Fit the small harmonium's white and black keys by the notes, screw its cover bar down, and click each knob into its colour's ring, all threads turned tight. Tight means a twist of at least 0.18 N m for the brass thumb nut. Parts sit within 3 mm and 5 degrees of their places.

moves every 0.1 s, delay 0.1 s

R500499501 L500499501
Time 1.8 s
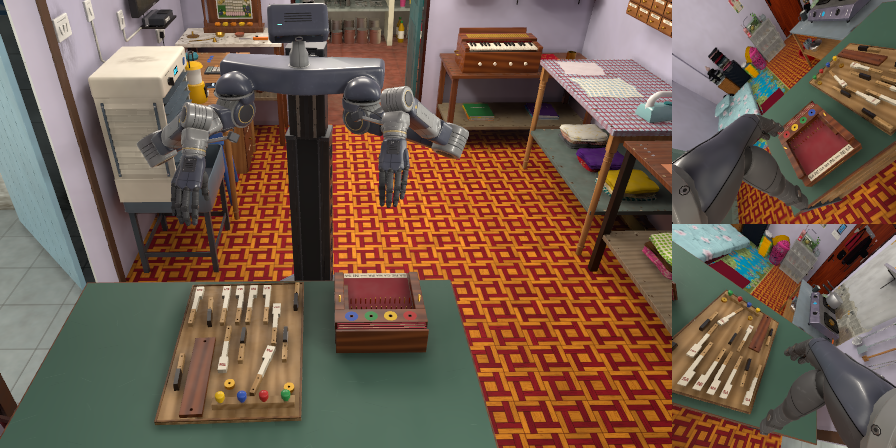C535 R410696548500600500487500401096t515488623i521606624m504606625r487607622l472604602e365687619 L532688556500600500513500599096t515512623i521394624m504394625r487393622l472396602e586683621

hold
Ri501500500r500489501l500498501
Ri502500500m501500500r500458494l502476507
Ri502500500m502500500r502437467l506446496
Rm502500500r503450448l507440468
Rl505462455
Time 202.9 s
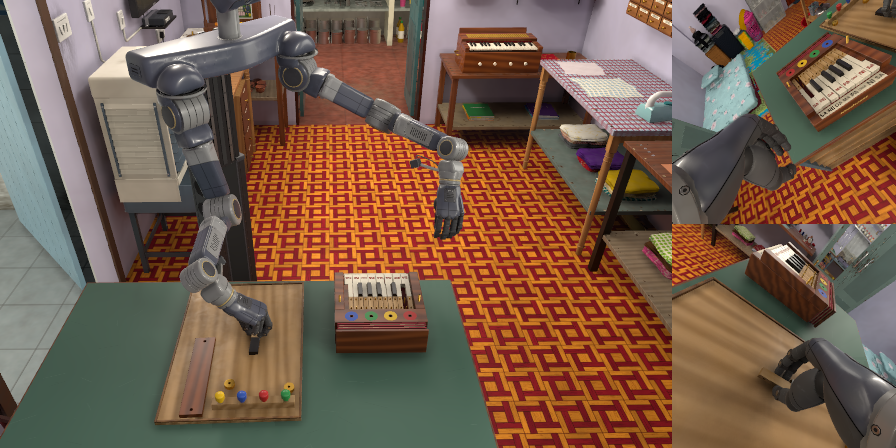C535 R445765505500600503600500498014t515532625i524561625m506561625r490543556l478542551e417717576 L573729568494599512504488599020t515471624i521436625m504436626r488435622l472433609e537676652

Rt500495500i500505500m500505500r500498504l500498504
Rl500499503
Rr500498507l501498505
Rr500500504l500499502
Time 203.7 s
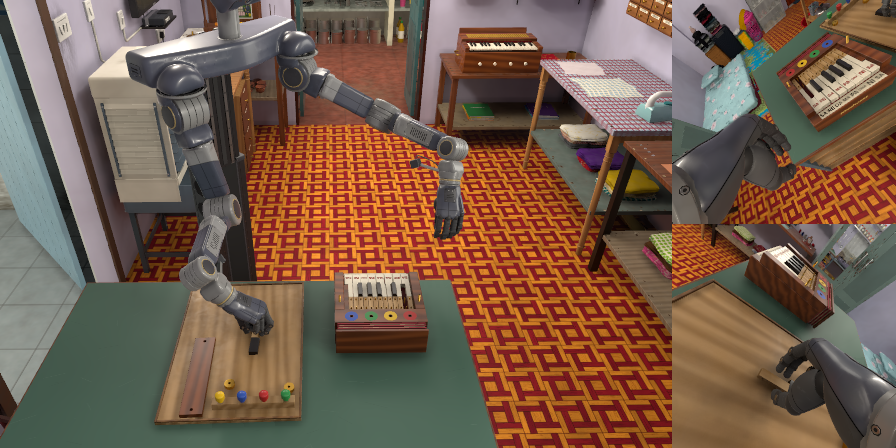C535 R445762505500600503600500498025t515527625i524567625m506566625r490541564l478540557e417717576 L573729568494599512504488599020t515471624i521436625m504436626r488435622l472433609e537676652

R500480501500504501500l500500502
R499487501500513501500r500499501
R500495501500523500500l501500501
R500499501500529500500l501500501
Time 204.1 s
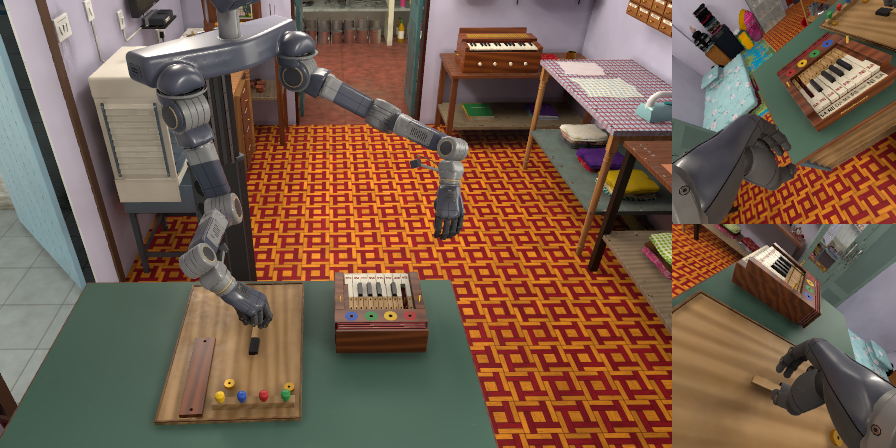C535 R445756505500600503599501483025t515527625i524567625m506566625r490540566l478540559e418717578 L573729568494599512504488599020t515471624i521436625m504436626r488435622l472433609e537676652

R499499501500531500500
R500499501500532500500
R500500501500533500500
R500500500500533500500
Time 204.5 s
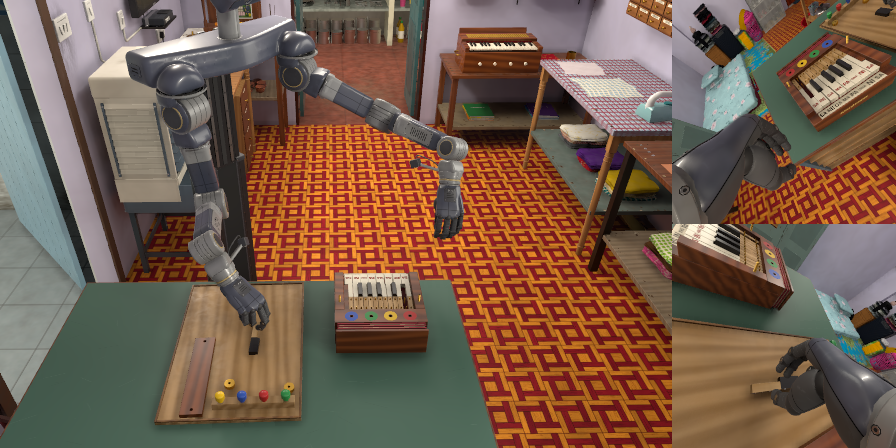C535 R445756505500600503580501440025t515527625i524567625m506566625r490540566l479540560e407719589 L573729568494599512504488599020t515471624i521436625m504436626r488435622l472433609e537676652

R501499500500533500500
R501499501500533500500
R500499501500533500500
R500499501500533500500
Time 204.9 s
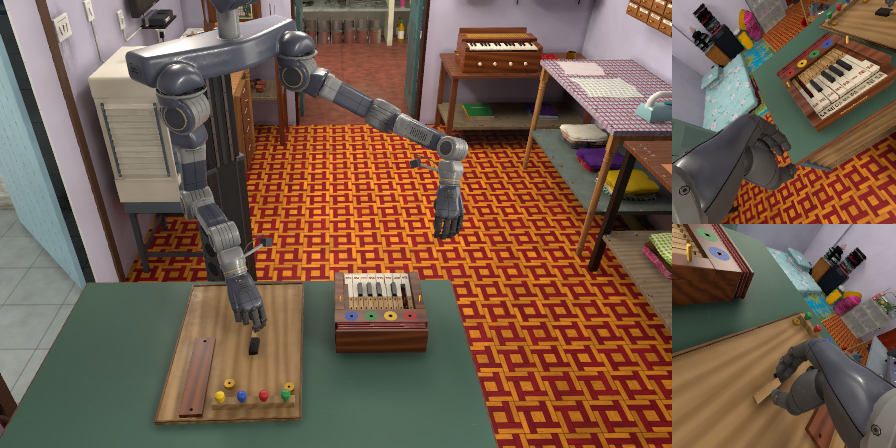C535 R446756505501600502542502409025t515527625i524567625m506566625r490540566l479540560e396720593 L573729568494599512504488599020t515471624i521436625m504436626r488435622l472433609e537676651

R500500501500533500500
R501500501500533501500
R501499501500533501500
R500499501500533500500
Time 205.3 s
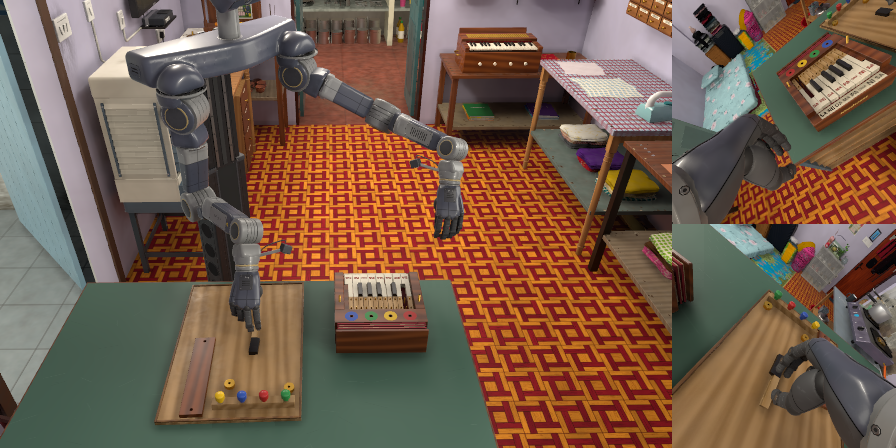C535 R446756505501600502494502400025t515527625i524567625m506566625r490540566l479540560e397720592 L573729568494599512504488599020t515471624i521436625m504436626r488435622l472433609e537676651

R500499500500533500500
R500499500500533501500
R500499501500532501500e540494496
R500500501500532500500
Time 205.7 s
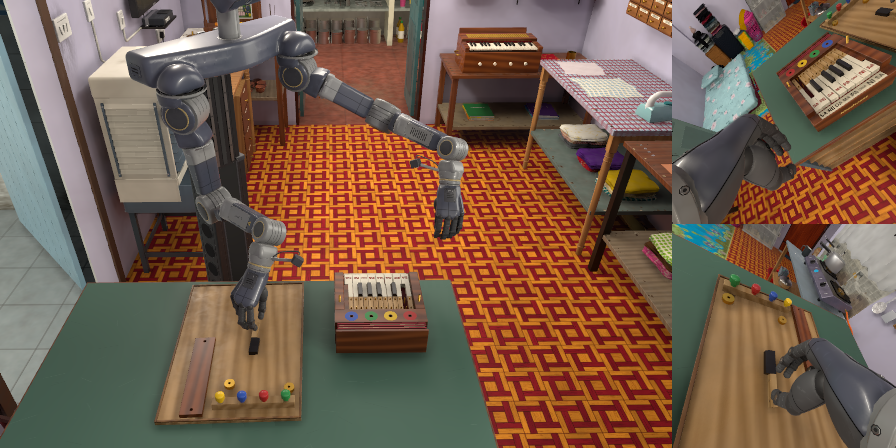C535 R447755505501600501447501415025t515527625i524567625m506566625r490540566l479540560e410719589 L573729568494599512504488599020t515471624i521436625m504436626r488435622l472433609e537676651

R500500501500533500500
R499499500500533501500
R500499500500532501500
R500500501500531501500
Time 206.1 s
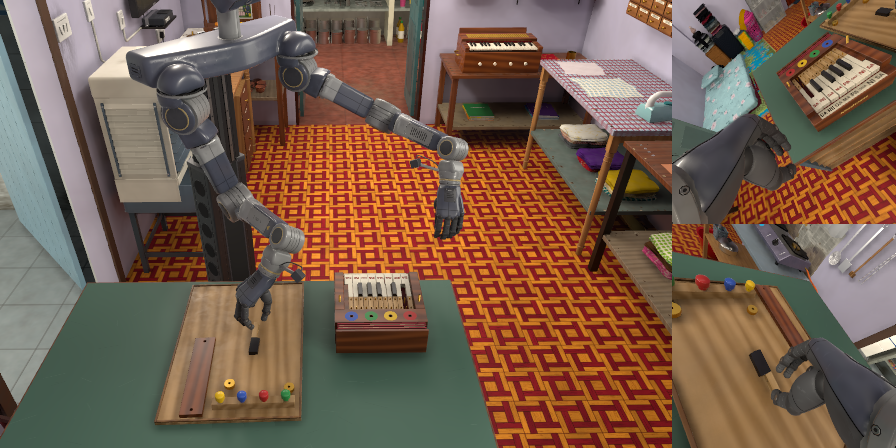C535 R447755505501600500413501451025t515527625i524567625m506566625r490540566l479540560e426715586 L573729568494599512504488599020t515471624i521436625m504436626r488435622l472433609e537676652

R500500501500530500500
R499499500500525500500
R499499500500519500500
R499499501500513500500
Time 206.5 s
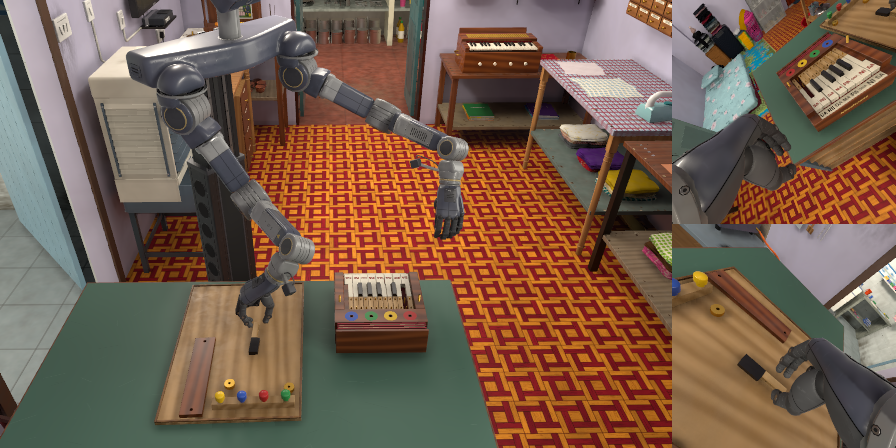C535 R447755505500600500400500490025t515527625i524567625m506566625r490540566l479540560e438708579 L573729568494599512504488599020t515471624i521436625m504436626r488435622l472433609e537676652

R499499501500508500500
R499500500500504500500
R499500500500502500500
R499500501500501500500
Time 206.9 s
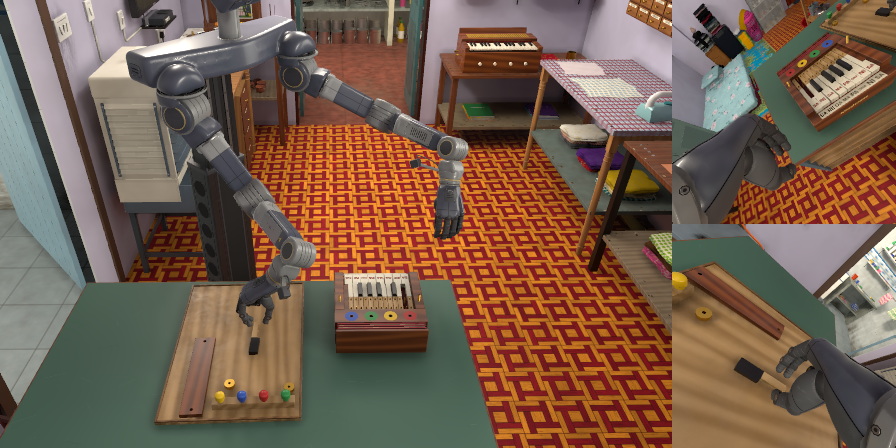C535 R448755505500600500400500502025t515527625i524567625m506566625r490540566l479540560e441706576 L573729568494599512504488599020t515471624i521436625m504436626r488435622l472433609e537676652

R499500501500501500500
hold
hold
R499503500500500497500
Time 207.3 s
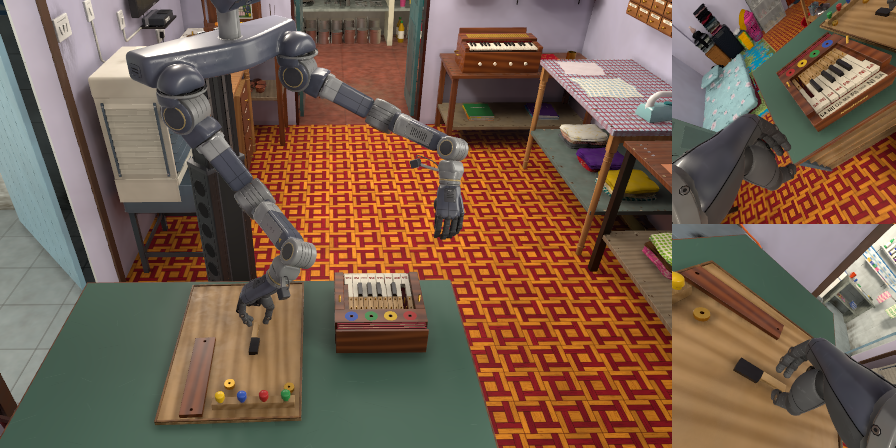C535 R448755505500600500400500503025t515527625i524567625m506566625r490540566l479540560e441706576 L573729568494599512504488599020t515471624i521436625m504436626r488435622l472433609e537676652

R499507500500500495500
R499508501500500496500
R499507501
R499506501500500499500
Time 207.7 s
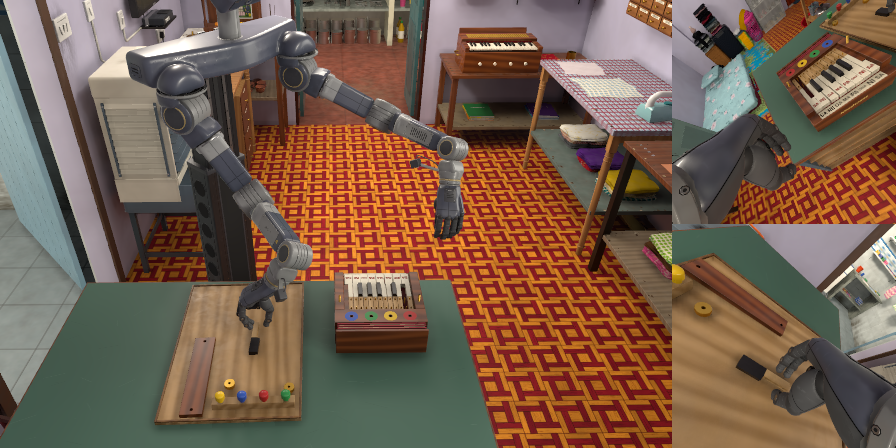C535 R448758505505600500400505503025t515527625i524567625m506566625r490540566l479540560e440707576 L573729568494599512504488599020t515471624i521436625m504436626r488435622l472433609e537676652

R499505500
R499505500
R499505500
R499505501
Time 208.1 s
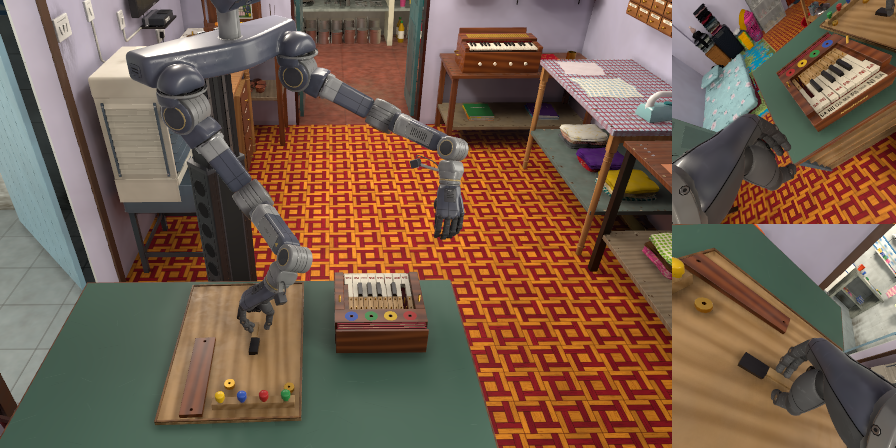C535 R448761505505600500400505503025t515527625i524567625m506566625r490540566l479540560e440707576 L573729568494599512504488599020t515471624i521436625m504436626r488435622l472433609e537676652

R499504501
R499503501
hold
hold
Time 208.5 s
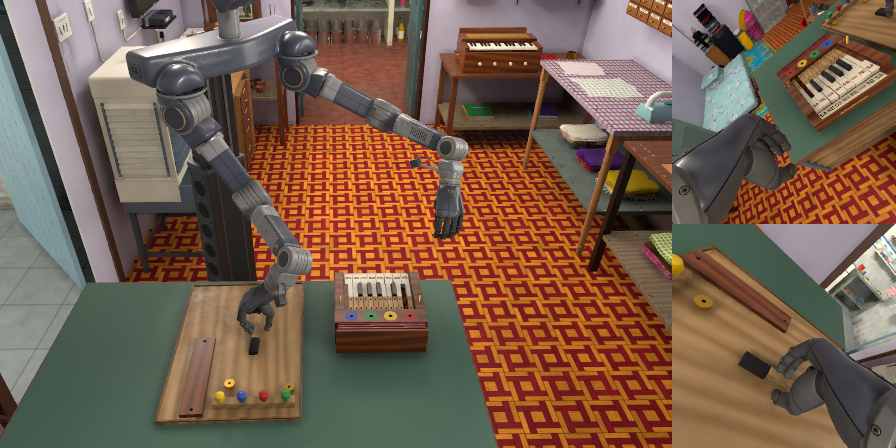C535 R448762505505600500400505503024t515527625i524567625m506566624r490540566l479540560e440707576 L573729568494599512504488599020t515471624i521436625m504436626r488435622l472433609e537676652

R498502500m500501501
hold
R497502501m500502502
R496503501
Rm500504502
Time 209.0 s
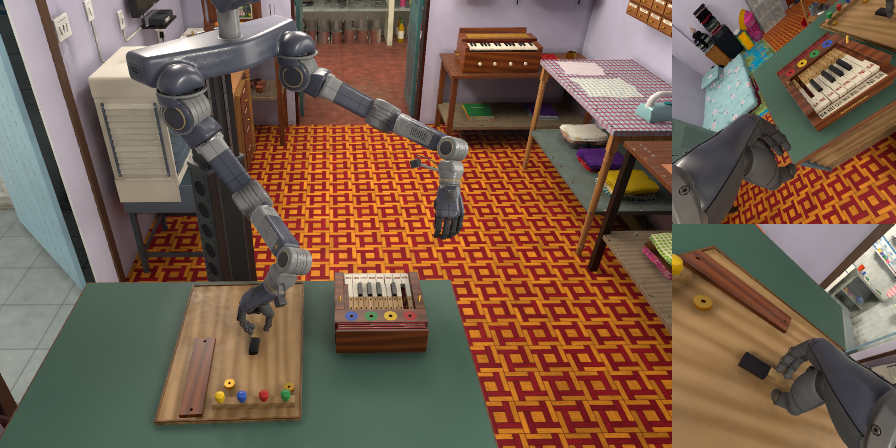C535 R447762505505600500400505503024t515527625i524567625m506564624r490540566l479540560e440707576 L573729568494599512504488599020t515471624i521436625m504436626r488435622l472433609e537676652

R497504501
Rm500506503
R497505501m500507504
Rm500508504
R497506501m500509504
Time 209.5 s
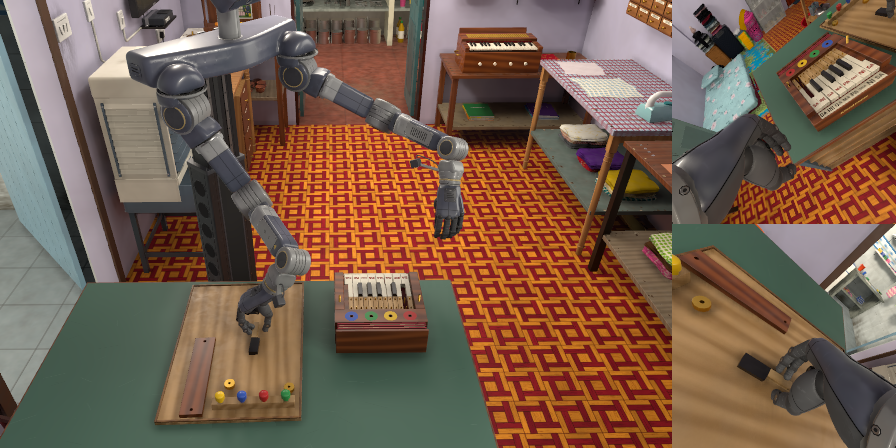C535 R447763505505600499400505503023t515527625i524567625m506562623r490540566l479540560e439707576 L573729568494599512504488599020t515471624i521436625m504436626r488435622l472433609e537676652

Rm501511505
R497506501m501512505
Rm501513506
Rm501514506
Rm501515506
Rm501516506
Rm501517507
Rm501518507
Rm501519507
R497502501m501520507
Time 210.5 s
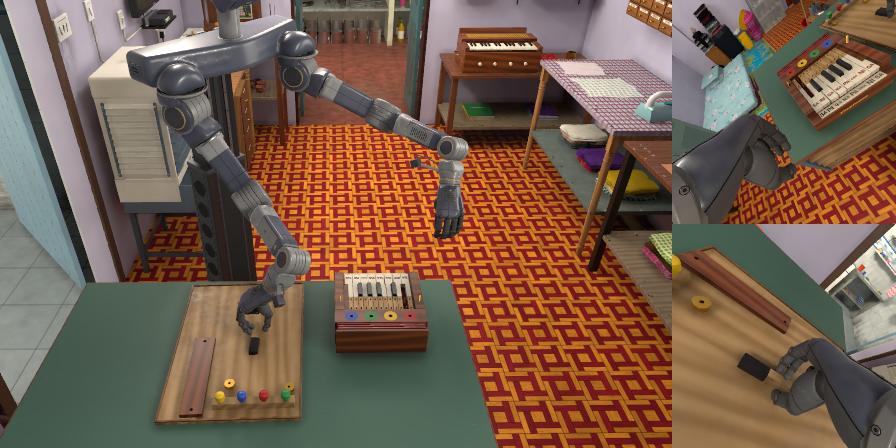C535 R447762505505600500400505503023t515527625i524567625m506563624r490540566l479540560e439707576 L573729569494599512504488599020t515471624i521436625m504436626r488435622l472433609e537676652

R497497501m501520506
R497493500m500508502
R498487500m499490497
R497486501m499486496
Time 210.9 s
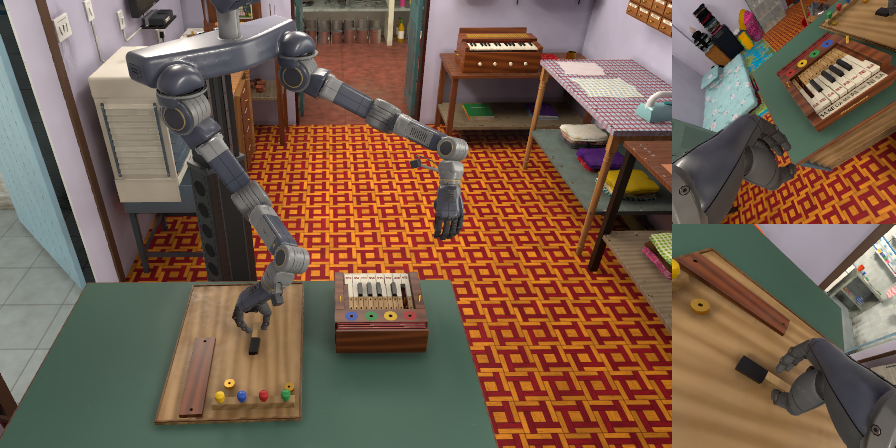C535 R446760505505600500400505503032t515527625i524567625m507580630r490540566l479540560e439708577 L573729568494599512504488599020t515471624i521436625m504436626r488435622l472433609e537676652

R494485501500500501500
R490483501500500502500t500501500m500495498
R488483500500500503500
R489487500500500503500
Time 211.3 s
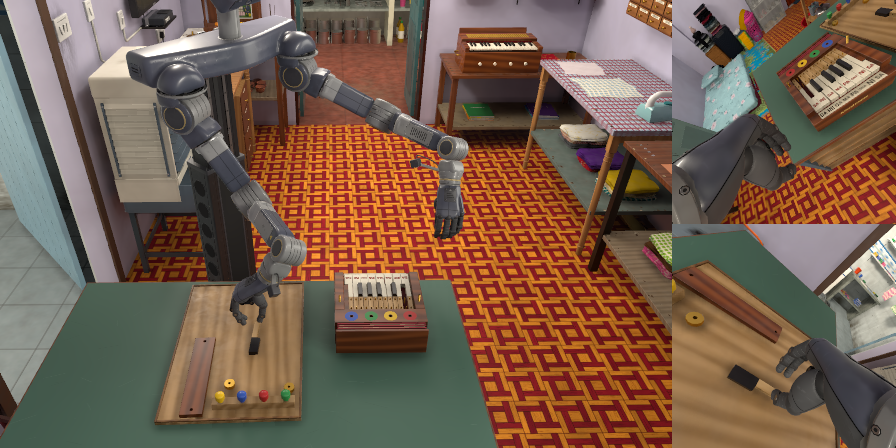C535 R443753506503600500400503503025t515527625i524567625m506567626r490540566l479540560e439708577 L573729568494599512504488599020t515471624i521436625m504436626r488435622l472433609e537676652

R492491500
R495494500500500501500
R496496501e504498500
hold
